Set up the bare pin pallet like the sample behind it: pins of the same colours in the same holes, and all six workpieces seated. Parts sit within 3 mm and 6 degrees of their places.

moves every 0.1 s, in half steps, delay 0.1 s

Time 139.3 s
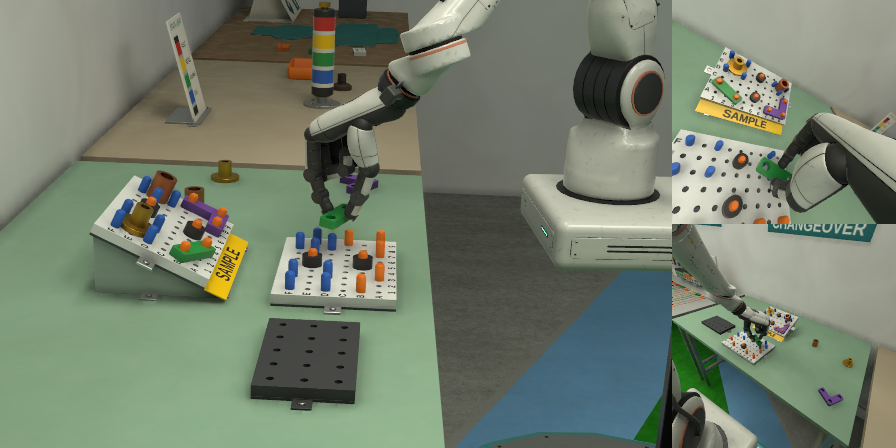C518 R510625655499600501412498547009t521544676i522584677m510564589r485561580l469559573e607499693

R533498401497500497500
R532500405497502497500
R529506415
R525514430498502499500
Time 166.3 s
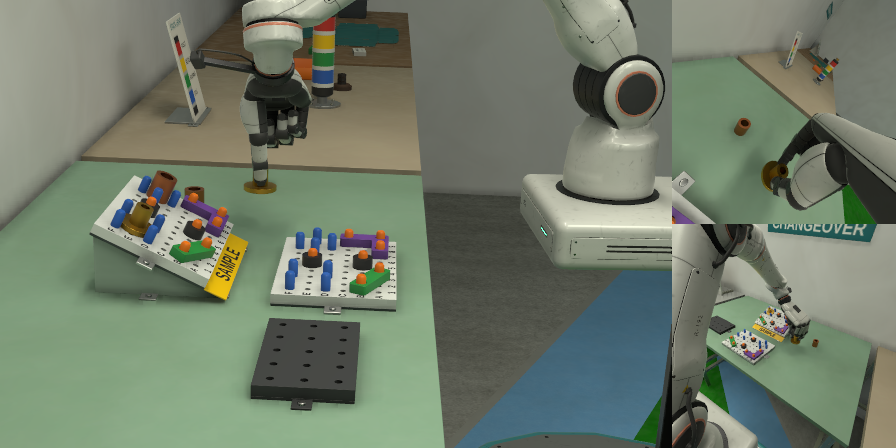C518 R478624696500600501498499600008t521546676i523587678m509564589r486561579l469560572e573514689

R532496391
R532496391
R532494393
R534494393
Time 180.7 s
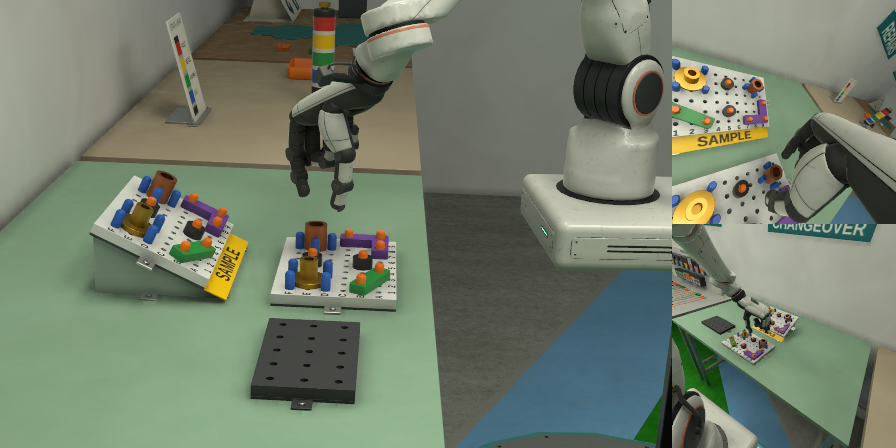C518 R501617655500600500438500578043t521522677i522611679m509560603r486555590l470556580e597502688

R515440413t500486500i500514500m500501502r500501502l500500502
R516442411l500500503
R515446413r499501502
R516452417
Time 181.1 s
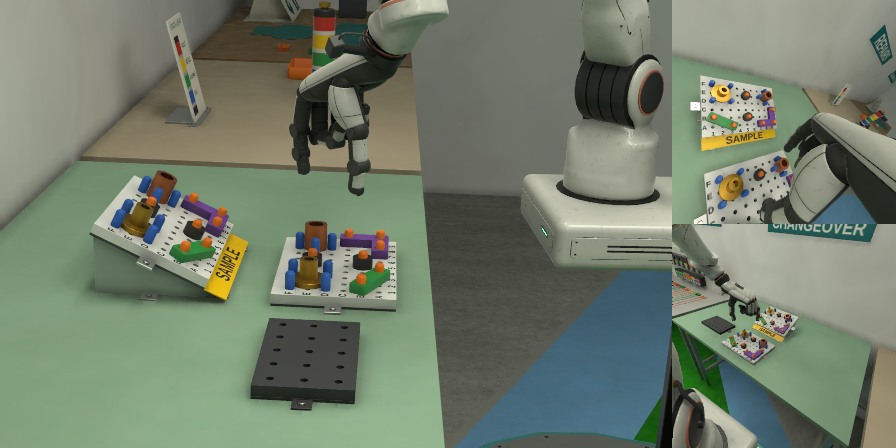C518 R504605636500600500438499578068t521506677i522627679m509562605r486556593l469556583e598503682

R514464425l501499501
R511490443
R508510461
R505514485
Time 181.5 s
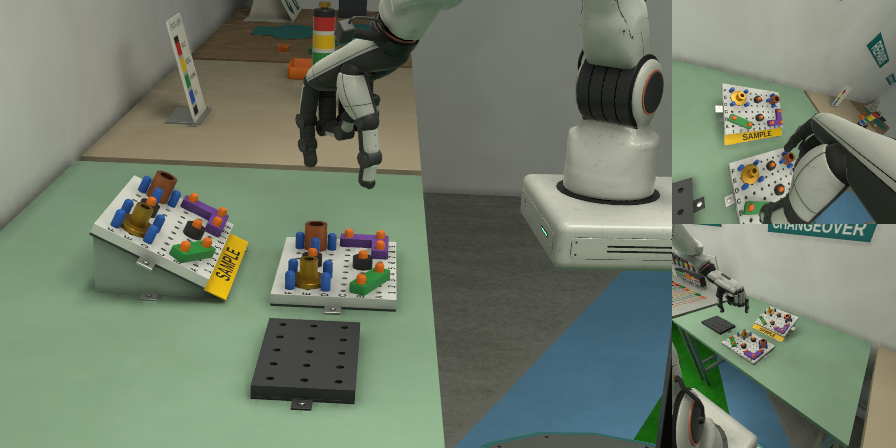C518 R507600621500600501438500578068t521505677i522627679m509562605r486556594l470555585e595507674

R501504496
hold
hold
hold
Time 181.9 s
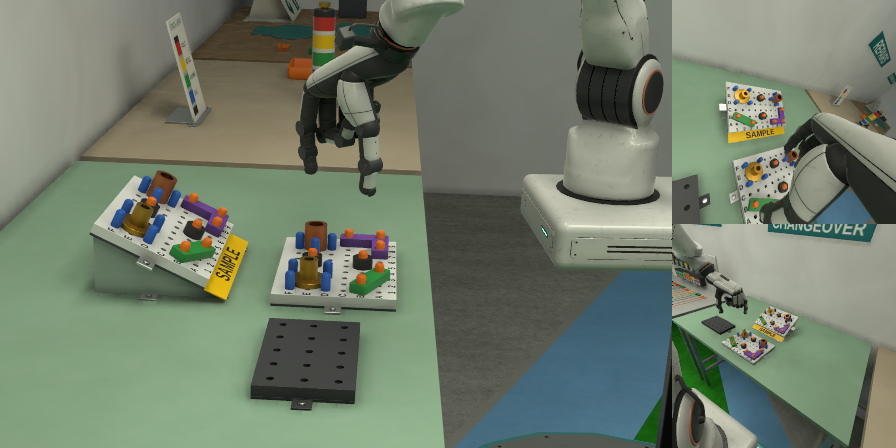C518 R507601620500600500438500578068t521505677i522627679m509562605r486556594l470555585e595507674

hold
hold
hold
hold
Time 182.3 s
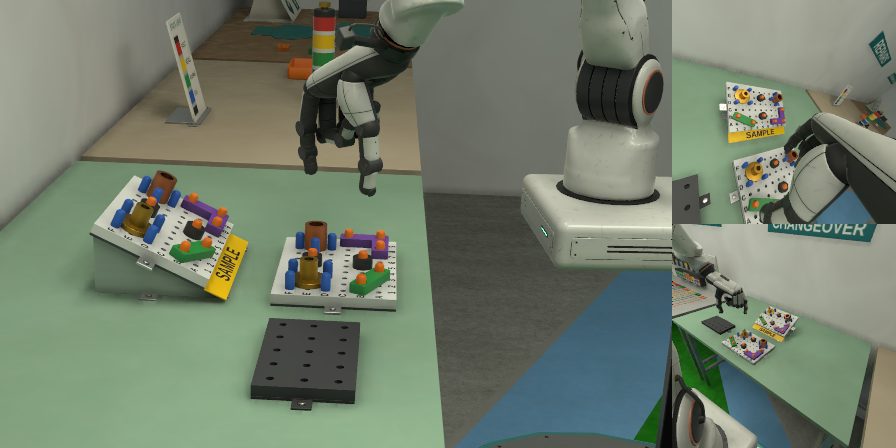C518 R507601620500600500438500578068t521505677i522627679m509562605r486556594l470555585e595507674

hold
hold
hold
hold
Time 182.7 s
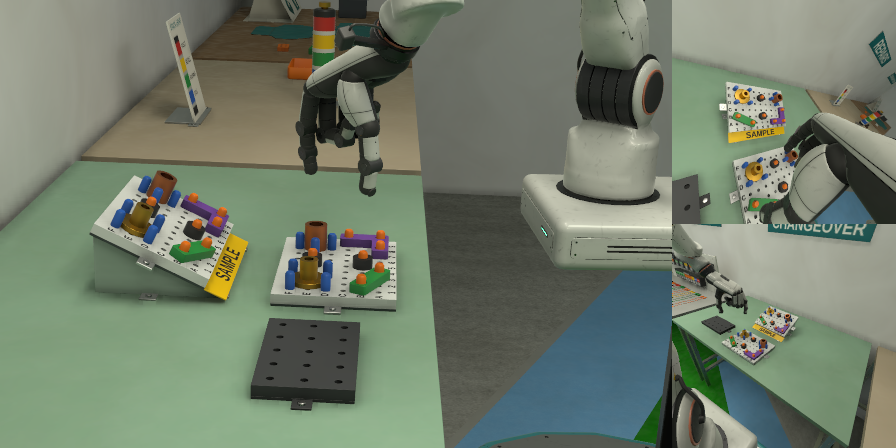C518 R507601620500600500438500578068t521505677i522627679m509562605r486556594l470555585e595507674

done
